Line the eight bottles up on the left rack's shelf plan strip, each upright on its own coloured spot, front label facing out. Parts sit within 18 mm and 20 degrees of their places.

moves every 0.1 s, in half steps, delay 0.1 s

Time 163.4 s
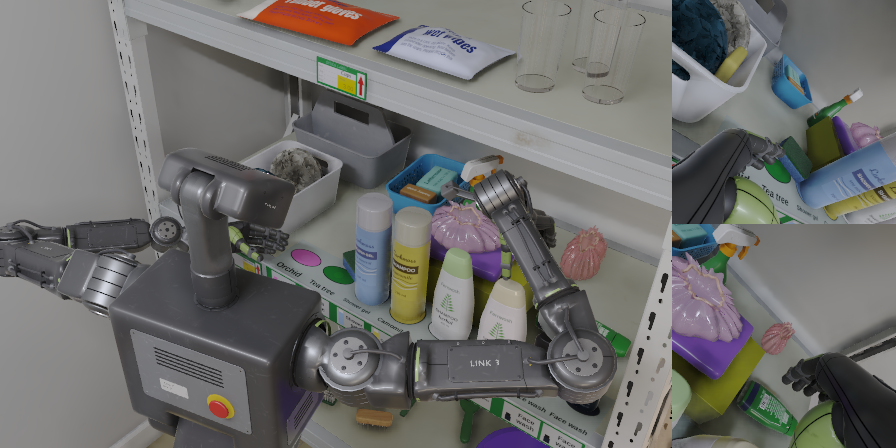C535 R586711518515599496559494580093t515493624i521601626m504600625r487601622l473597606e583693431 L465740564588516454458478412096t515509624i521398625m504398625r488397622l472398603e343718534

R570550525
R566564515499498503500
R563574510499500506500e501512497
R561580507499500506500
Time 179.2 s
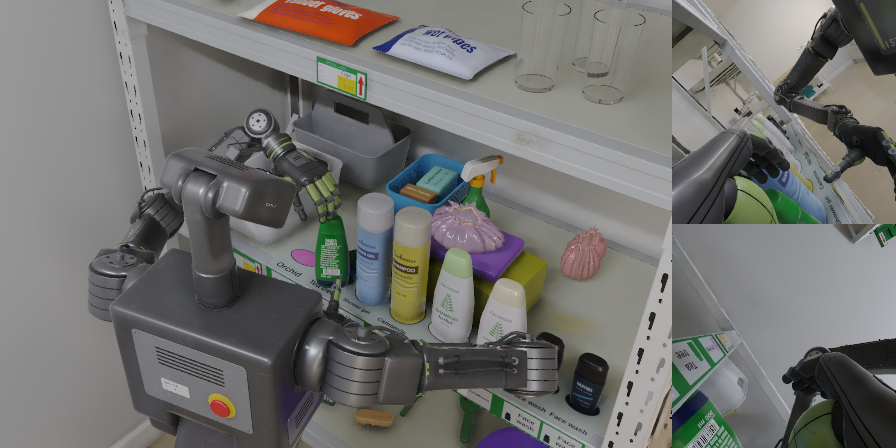C535 R485749541491475596403522497090t515494625i521599626m504599626r488600622l473599605e578728464 L488720564525593472442537572055t515488624i521418626m504418626r488417622l472416609e409720566

L503494501531540496500e539460505
L506490501530540494500e532450505
L507488500529542493500e527444504
L508488502528544491500e523440501
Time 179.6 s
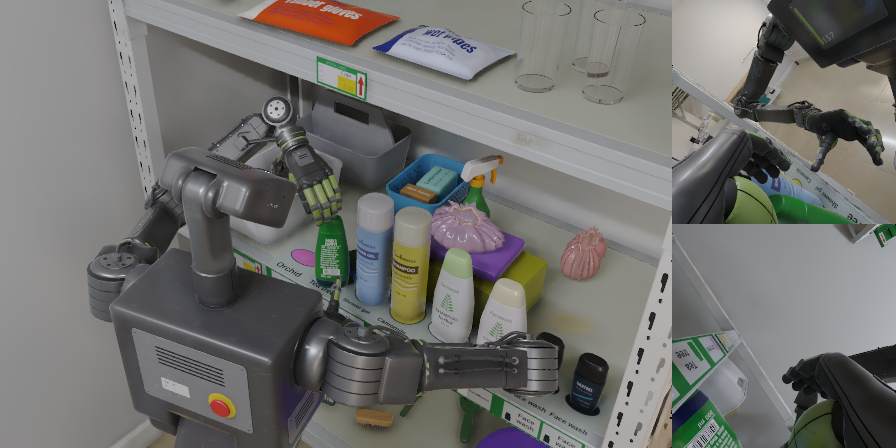C535 R485749541491475596403522497090t515494625i521599626m504599626r488600622l473599605e578728464 L489720565523596485465522591055t515488624i521418626m504418626r488417622l472416609e415713567

L508490502524542493500e523444499
L506490501520538494500e519444496
L503490498517534496500e515454494
L499494498512528497500e514464495
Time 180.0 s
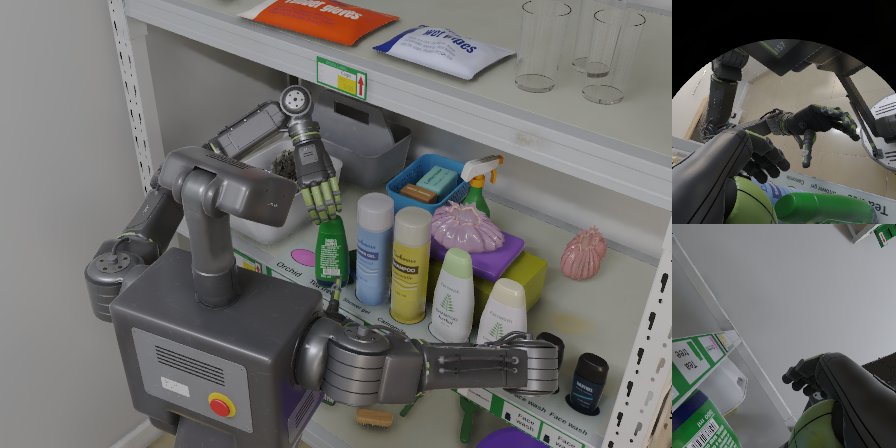C535 R485749541491475596403522497090t515494625i521599626m504599626r488600622l473599605e578729464 L491718566525597496498505600055t515488624i521418626m504418626r488417622l472416609e420699567

L499494498506518498500
hold
hold
hold
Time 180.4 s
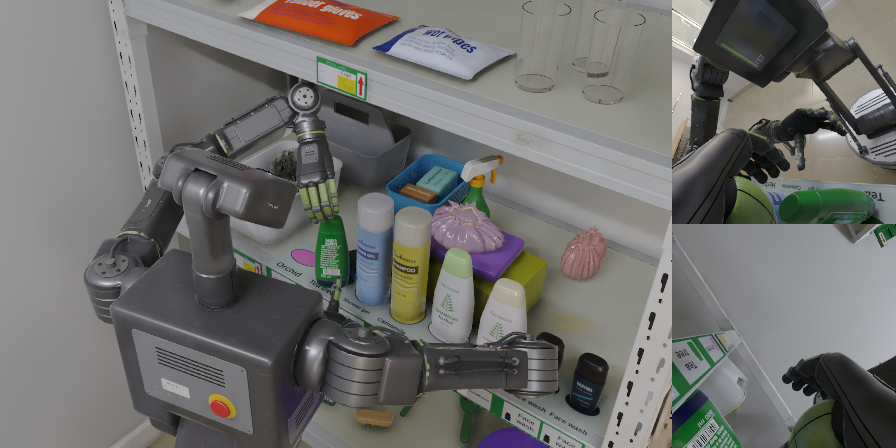C535 R485749541491475596403522497090t515494625i521599626m504599626r488600622l473599605e578728464 L491717566526597497509500600055t515488624i521418626m504418626r488417622l472416609e421696566

hold
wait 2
R494498499 L496496498
hold
L498498497
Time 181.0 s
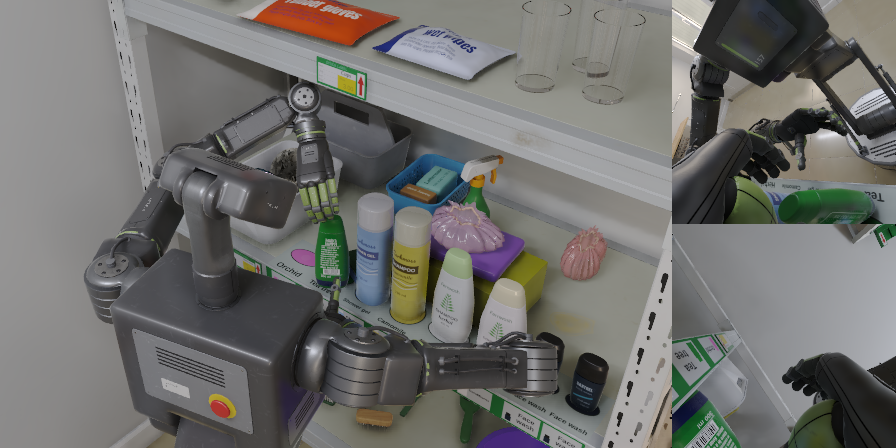C535 R485749541491475596403522496090t515494625i521599626m504599626r488600622l473599605e577729464 L491717566526597497509501600055t515488624i521418626m504418626r488417622l472416609e421696566

hold
hold
L503514498
L509532499503502501500
L512544499e507516500
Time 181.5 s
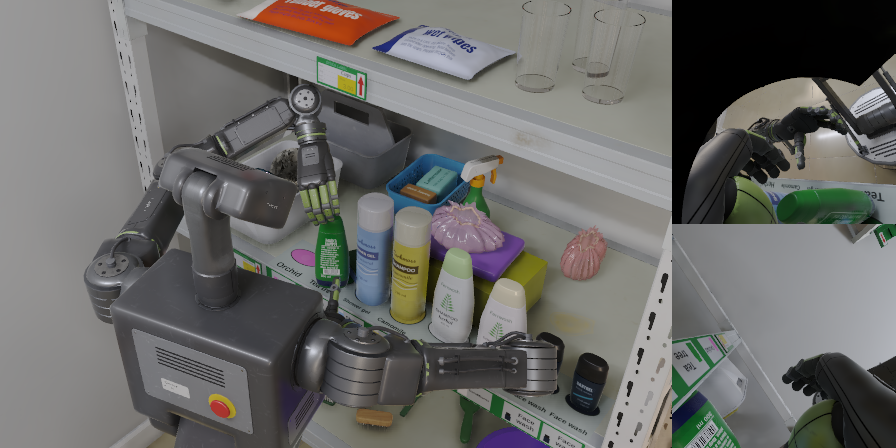C535 R485749541491475596403522497090t515494625i521599626m504599626r488600622l473599605e577729464 L492719566526597497509500600055t515488624i521418626m504418626r488417622l472416609e421697566

L514544500t500499500r500503500l500502500e506518498
L510540500t501490499i500505499m500503499e507518500
L506532498t500495500i500505500m500505500r500504500l500504500e507518500
L503520498i500504500m500505500r500504500l500504500e506508501
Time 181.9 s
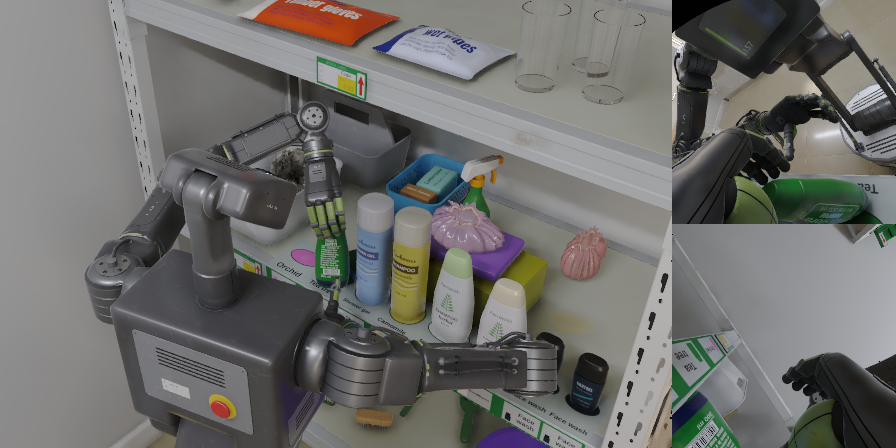C535 R485749541491475596403522497090t515494625i521599626m504599626r488600622l473599605e578729464 L495729567525597498510499599045t515482624i521422625m504421625r488420622l473418609e423701566

L502514499500502500500t500491499i500505500m500503500
Lt500501500i500501500m499500500
Lt500502500m500501500
hold
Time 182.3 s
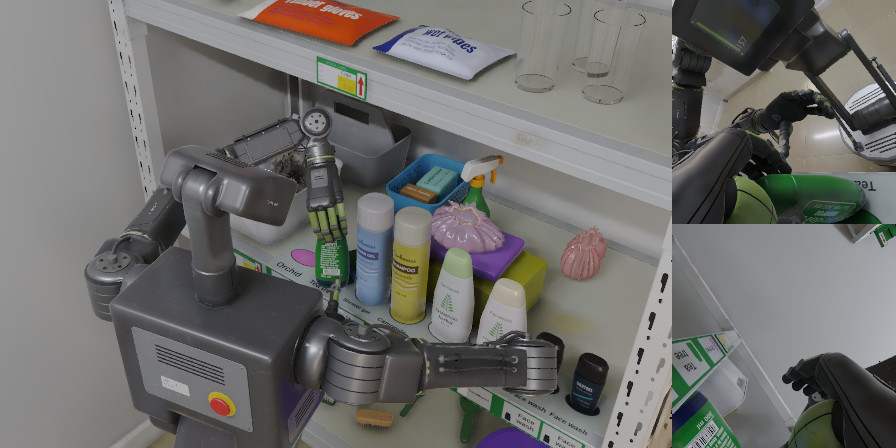C535 R485749541491475596403522497090t515494625i521599626m504599626r488600622l473599605e577728464 L496732567525597498511500599042t515481624i521425625m504423625r488423622l473421609e423702566

Lt500490500i500512500m500512500r500512500l500511500
Li500512500m500512500l500512500
Lt500489500i500512500m500512500r500512500l500511500
Lt500501500i500501500m500501500l500506500
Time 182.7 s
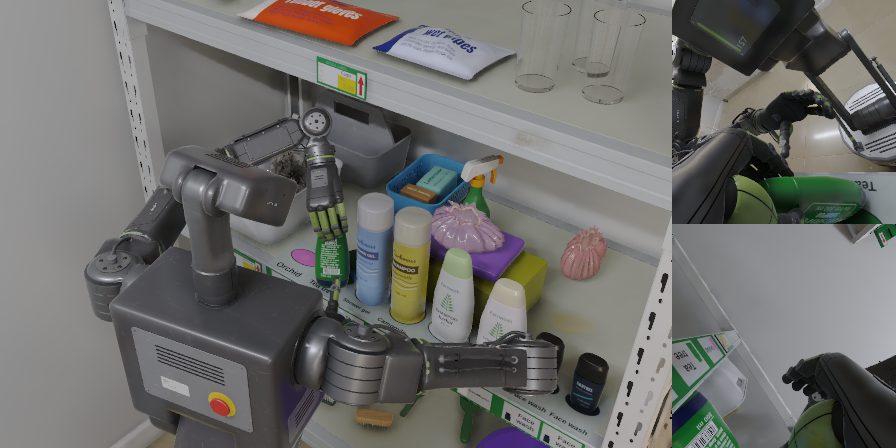C535 R485749541491475596403522497090t515494625i521599626m504599626r488600622l473599605e577728464 L495731566525597498511499599027t515475624i521433626m504433626r488434622l473432609e423702566

Lt501488497i500506498m500502499l500504500
Lt503474491i500512495m500505497
Lt504465486i499518493m500509496r500506498
Lt503467487
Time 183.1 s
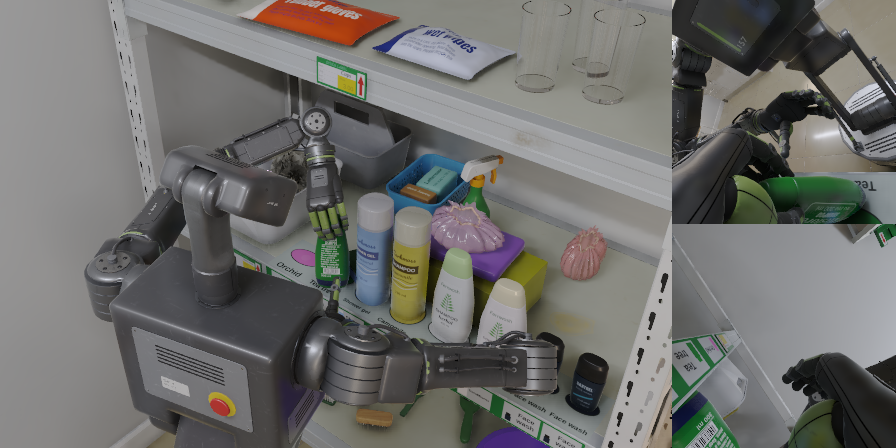C535 R485749541491475596403522497090t515494625i521599626m504599626r488600622l473599605e577728464 L496731567525597498511500599024t516473624i521434625m504434625r488437622l473437609e423702566

L498494497i499520493m501511496l500501500
L498490497i500521493
L498480497l500501500
L498468497i499520493
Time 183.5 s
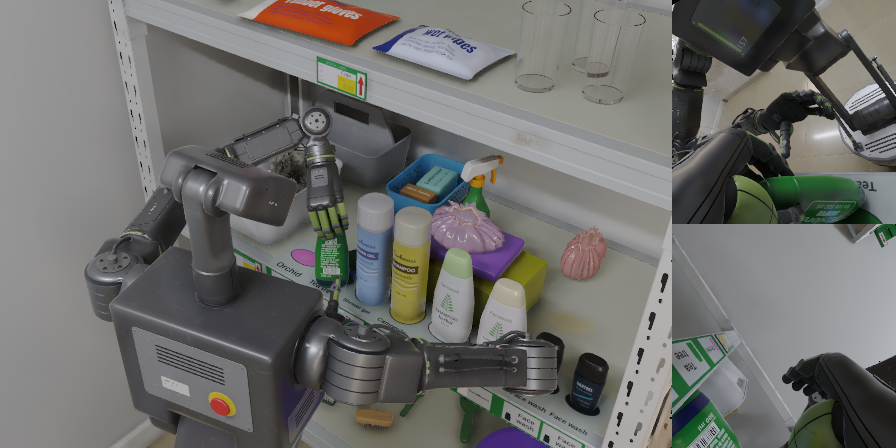C535 R485749541491475596403522497090t515494625i521599626m504599626r488600622l473599605e577728464 L496730567525597498511499599023t516473624i522434625m504434625r487439622l473438609e423701566

L498466497
L498470497
L496478498
L497488499
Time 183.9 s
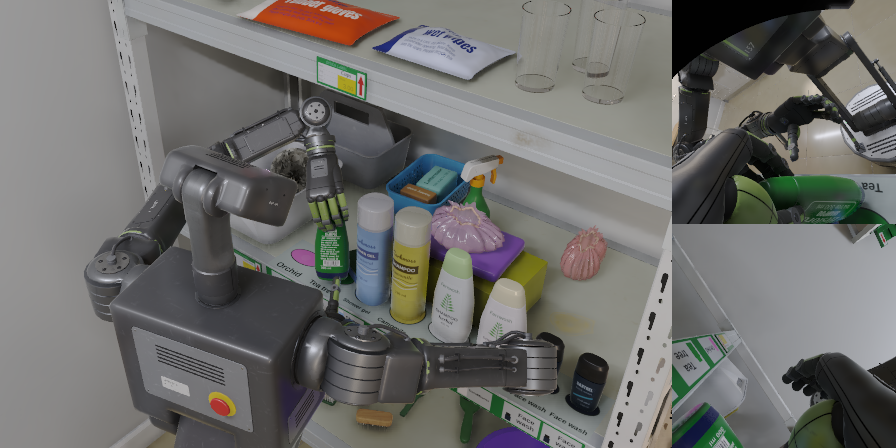C535 R485749541491475596403522497090t515494625i521599626m504599626r488600622l473599605e577728464 L496724566525597498511499599023t516473624i521434625m504434625r487439622l473438609e424699566

hold
Lt501467487m500510496r501505498
hold
L496488498499496498500
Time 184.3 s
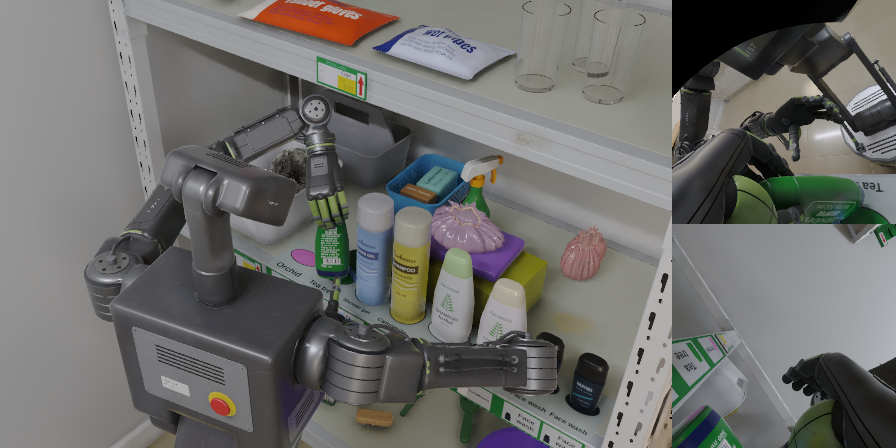C535 R485749541491475596403522497090t515494625i521599626m504599626r488600622l473599605e577728464 L496724567525597498511499599023t516473624i521434625m504434625r488439622l473438609e424698566

L492474503499490498500
L492466510502480499500
R496498498 L495468518502466499500
L499474523500456500500t500467486
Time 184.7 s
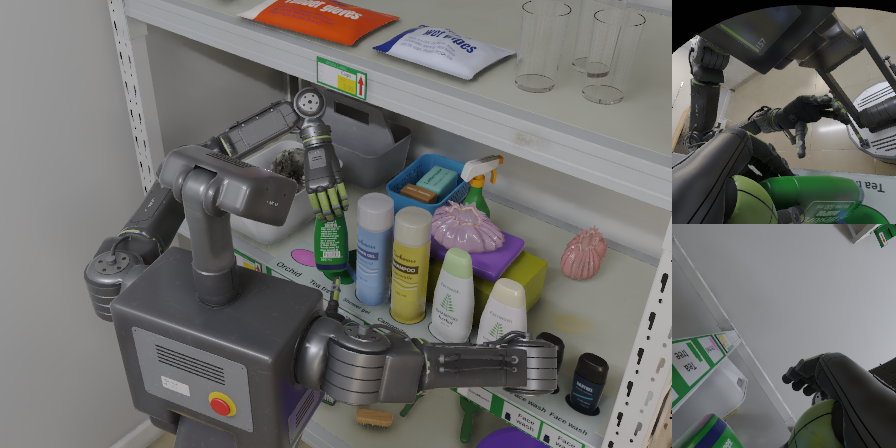C535 R485749541491475596403522497090t515494625i521599626m504599626r488600622l473599605e577728464 L495719569526597502496499600023t516473624i521434625m504434625r488439622l473438609e421696566

L502478525500452500500e470488501
L507480524501450497500e471484503
L510482522501448497500
L512482518500448500500
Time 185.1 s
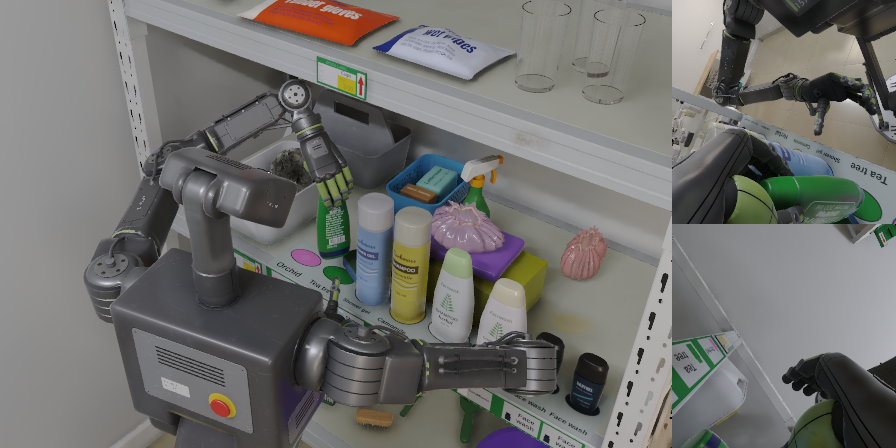C535 R485749541491475596403522497090t515494625i521599626m504599626r488600622l473599605e577729464 L496716575524597510464500593023t516473624i521434625m504434625r488439622l473438609e416695567

L514486517500448500500
L516486516500448500500
L515486514499448498500t499468487
L511488512501446497500e478486500
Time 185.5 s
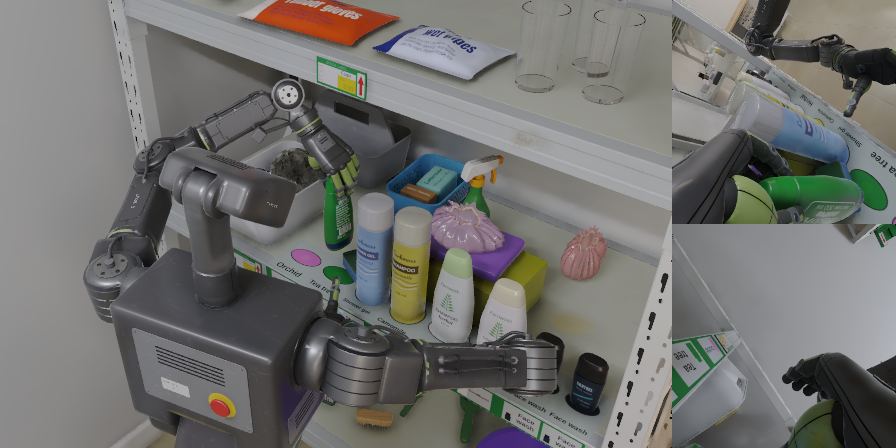C535 R485749541491475596403522497090t515494625i521599626m504599626r488600622l473599605e577729464 L500714579518597517432500573023t516473624i521434625m504434625r488439622l473438609e412693567

L510490510502446499500e479478497
L507490507500448500500e486478497
L508492504500448500500e488480496
L504494502500448500500e489474495
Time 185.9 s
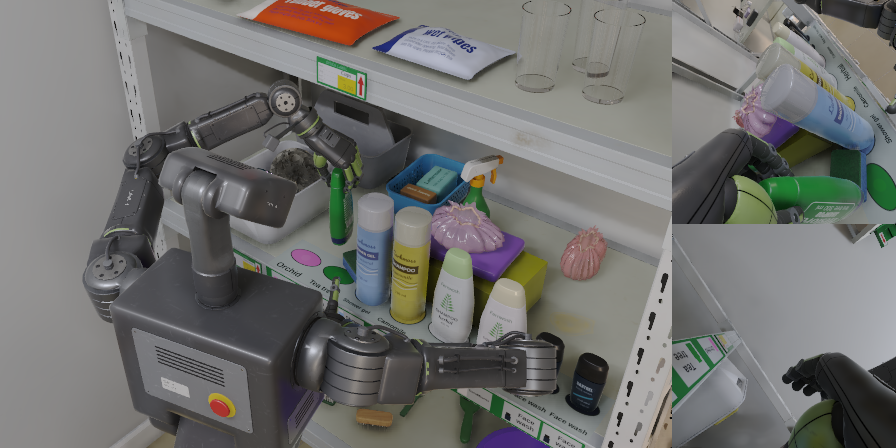C535 R485749541491475596403522497090t515494625i521599626m504599626r488600622l473599605e577728464 L502712582508597523407499536023t515473624i521434625m504434625r488438622l473438609e407688566

L502496499500448500500
L499494496500446500500
L500496493500446500500
L496498491498448501500
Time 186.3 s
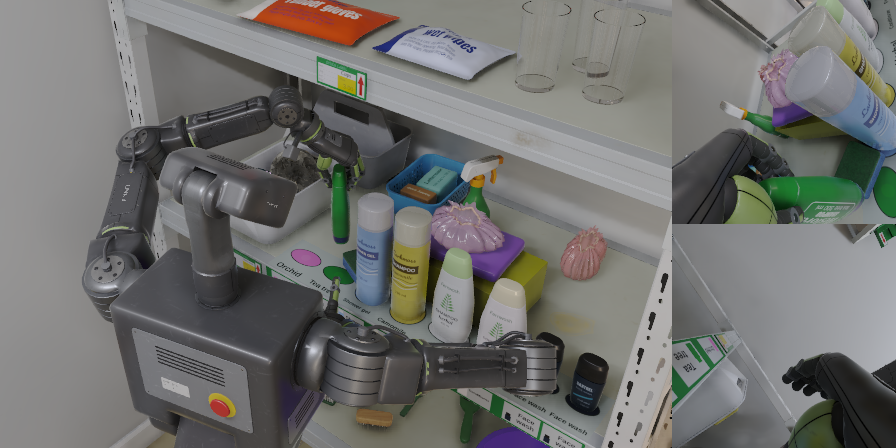C535 R485749541491475596403522497090t515494625i521599626m504599626r488600622l473599605e577729464 L502713582498597524400499498023t515473624i521434625m504434625r488438622l473438609e405682565

L494500485498448501500
L492502481501448502500e509466489
L491506480501446502500e515466487
L489508476501446502500e521470488
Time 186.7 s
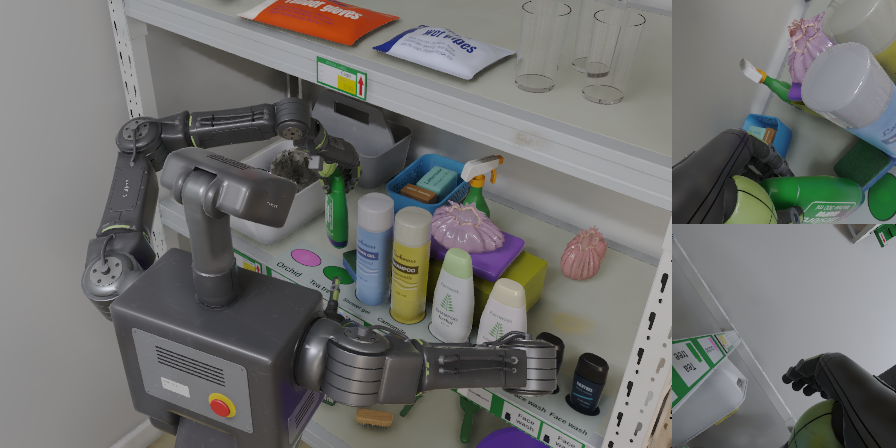C535 R485749541491475596403522497090t515494625i521599626m504599626r488600622l473599605e577729464 L500714579488597521408497460023t515473624i521434625m504434625r488438622l473438609e407675563

L486514473501448502500e525478490
L488524472501450502500e529484493
L490540471500454500500e535494495
L494548477502466499500e529504500
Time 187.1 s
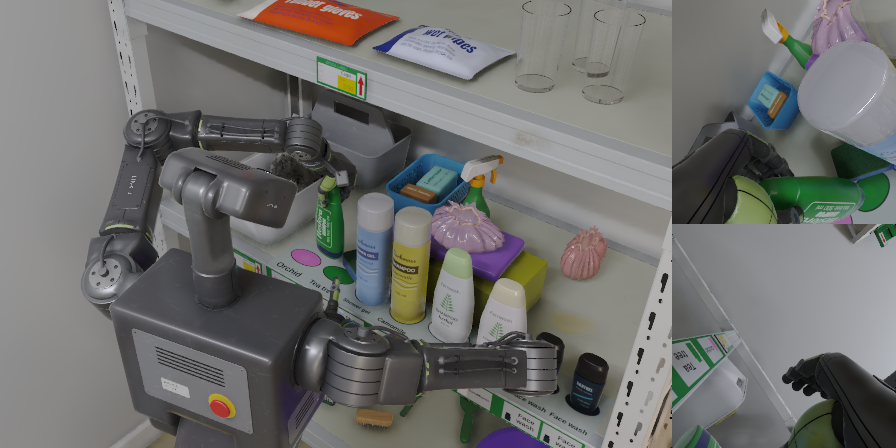C535 R485749541491475596403522497090t515494625i521599626m504599626r488600622l473599605e577729464 L498719574481597517426497433023t515473624i521434625m504434625r488438622l473438609e411672561

L497550488500482500500e519514504
L498536494
L498514497500500500500
hold
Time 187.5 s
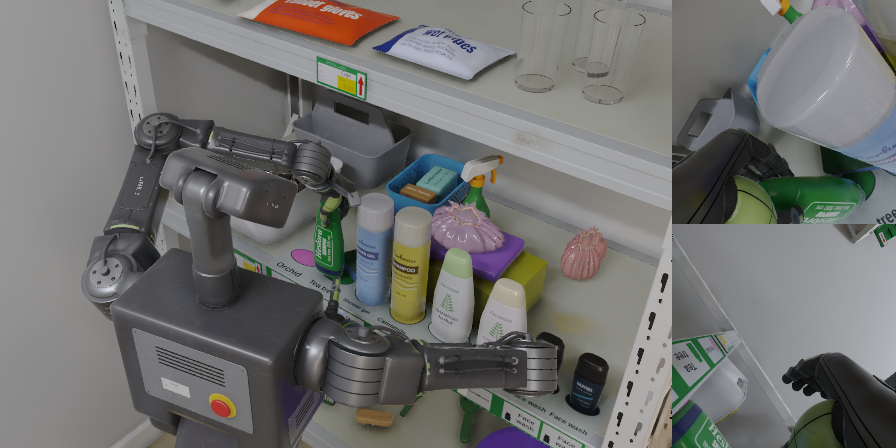C535 R485749541491475596403522497090t515494625i521599626m504599626r488600622l473599605e577729464 L498729571479597514435497424023t515473624i521434625m504434625r488438622l473438609e415674562

hold
L497496499
L497496499
hold
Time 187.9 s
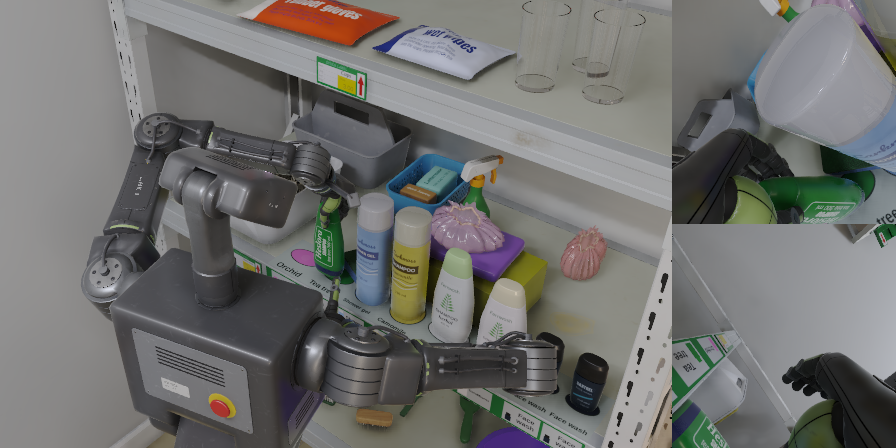C535 R485749541491475596403522497090t515494625i521599626m504599626r488600622l473599605e577729464 L498729571479597514434497425023t515473624i521434625m504434625r488438622l473438609e415674562

L497496499
hold
hold
hold
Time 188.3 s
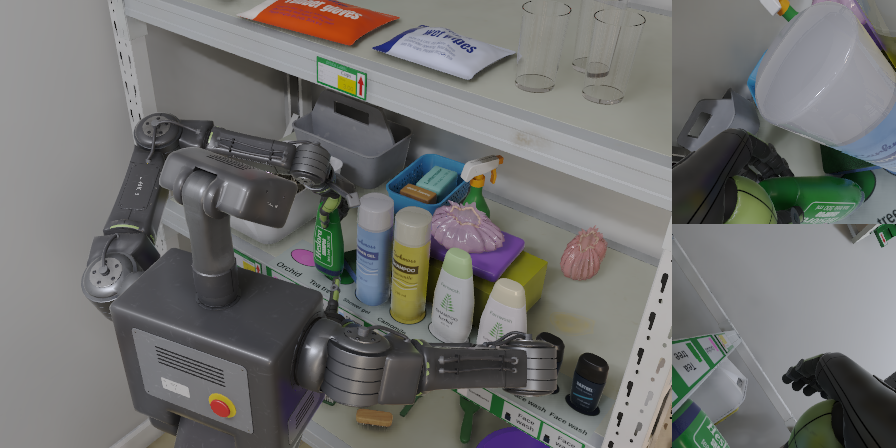C535 R485749541491475596403522497090t515494625i521599626m504599626r488600622l473599605e577729464 L497729572479597514434497425023t515473624i521434625m504434625r488438622l473438609e415674562

L502496499
L505496497
L508498494501500502500
L508498494
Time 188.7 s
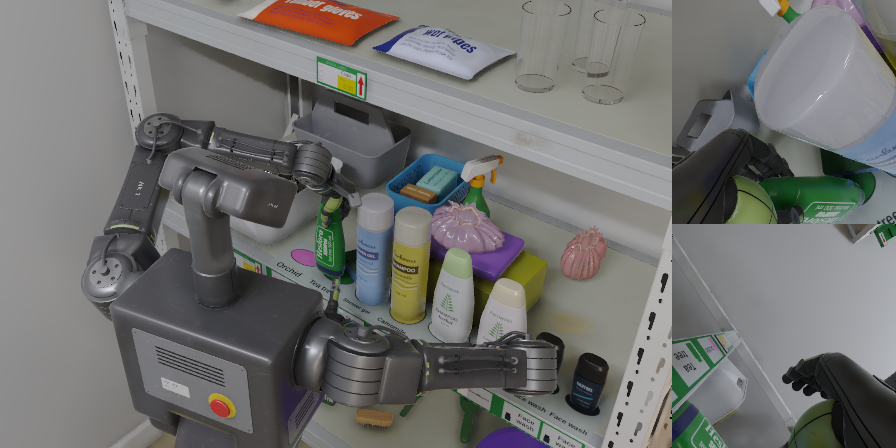C535 R485749541491475596403522497090t515494625i521599626m504599626r488600622l473599605e577729464 L498729571479597514434497425023t515473624i521434625m504434625r488438622l473438609e416675562

L509498496
L509498496
L505502497
L501506497
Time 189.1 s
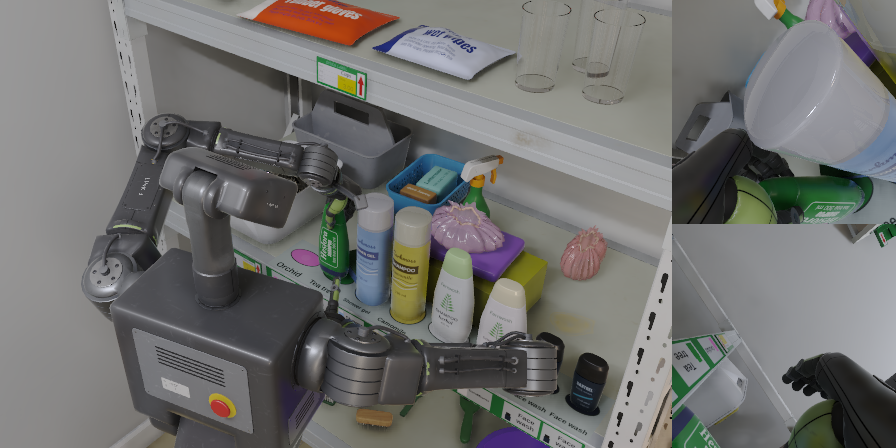C535 R485749541491475596403522497090t515494625i521599626m504599626r488600622l473599605e577729464 L501729571478596515434497425023t515473624i521434625m504434625r488438622l473438609e419675562

L498508497
L498508497
L497508499t498468487
L497508499
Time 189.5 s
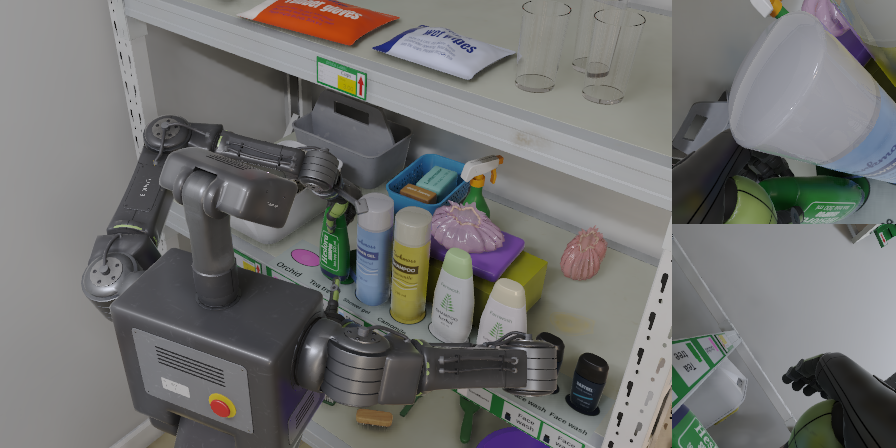C535 R485749541491475596403522497090t515494625i521599626m504599626r488600622l473599605e577729464 L501732571478596515434497425023t515473624i521434625m504434625r488438622l473438609e419676562

L498496497
L498494497
hold
hold
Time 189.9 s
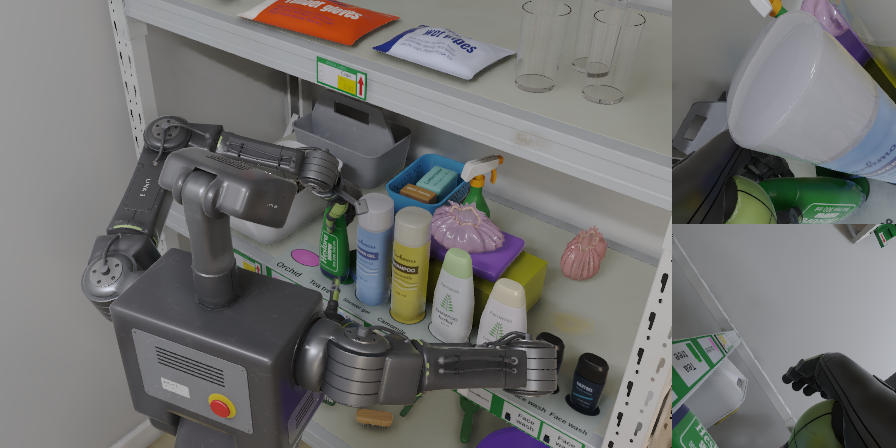C535 R485749541491475596403522497090t515494625i521599626m504599626r488600622l473599605e577729464 L501732571478596515434496425023t514473624i521435625m504434625r487437622l473438609e419676562

hold
hold
L497498499t500478493i500512497m500507498r501504499
Lt500495499i500503500m500502500r500501500
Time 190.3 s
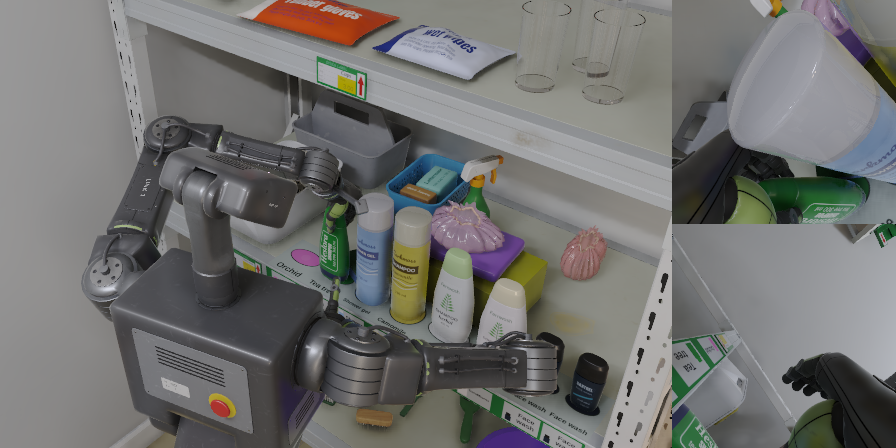C535 R485749541491475596403522497090t515494625i521599626m504599626r488600622l473599605e577729464 L501732571478596515434497425024t514473624i521435625m504434625r488437622l473438609e419676562

L496496498t500501500i500498500m500499500r500499500l500498500
Lt500503500i500496500m500497500r500496500l500496500
L499498498t500506499i500493499m500493499r500491499l500491500
Lt501511499i500489499m500488499r500485499l499484500
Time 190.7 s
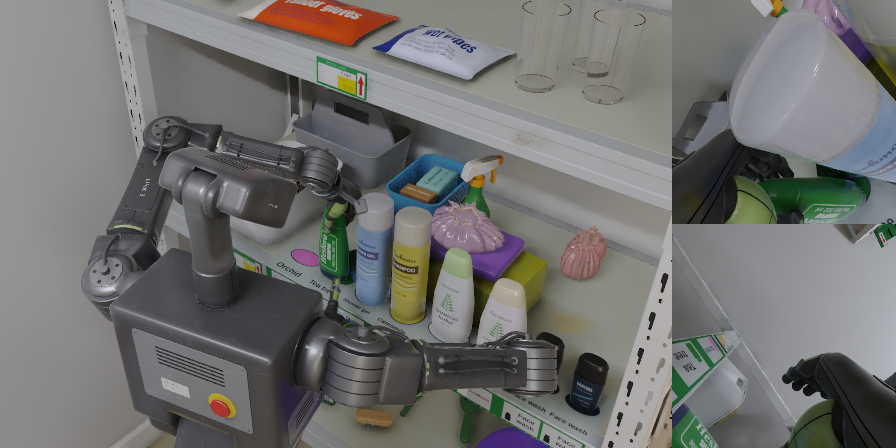C535 R485749541491475596403522497090t515494625i521599626m504599626r488600622l473599605e577729464 L501731571478596515434497425032t514477624i521430625m504430626r487432622l473433609e419676562

Lt501508500i500492500m500492500r500489500l500487500
Lr500494500
Lt500500501r500499500
Ll500499500
